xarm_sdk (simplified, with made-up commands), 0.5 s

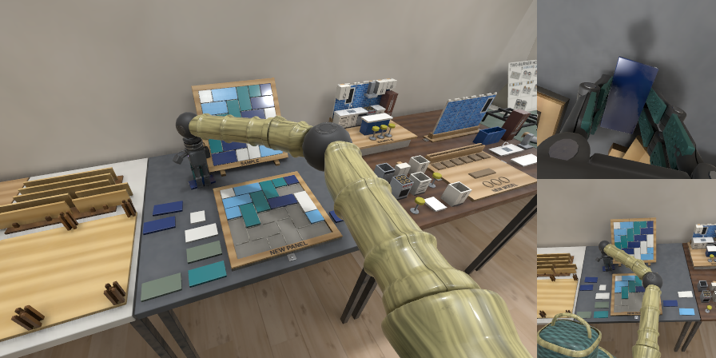R 921 87 23, 0 0 -100, 96 27 0, 48. Base. Camera 135 -18 624, 76 -16 -63, -21 -98 0
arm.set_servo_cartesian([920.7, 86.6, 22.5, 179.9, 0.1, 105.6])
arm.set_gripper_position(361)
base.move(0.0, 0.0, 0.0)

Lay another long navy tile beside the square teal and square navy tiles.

arm.set_servo_cartesian([912.7, 85.2, 38.4, 179.8, 0.2, 105.0])
arm.set_gripper_position(286)
